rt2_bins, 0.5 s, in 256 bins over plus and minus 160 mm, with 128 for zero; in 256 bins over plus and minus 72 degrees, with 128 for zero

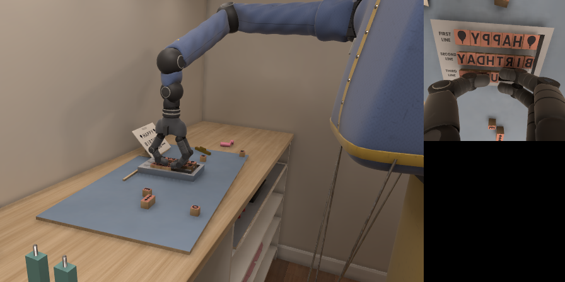R 682 -151 49, 1 0 -100, -100 7 -1, 15, tips 0 -20 159, 15 18 160, -15 18 160. Base. Camera 328 868 455, 19 -94 -28, -98 -21 5

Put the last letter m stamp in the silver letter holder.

0 127 126 138 128 128 128 226 128 128 128 128 128 128 128 128 128 128 128 128
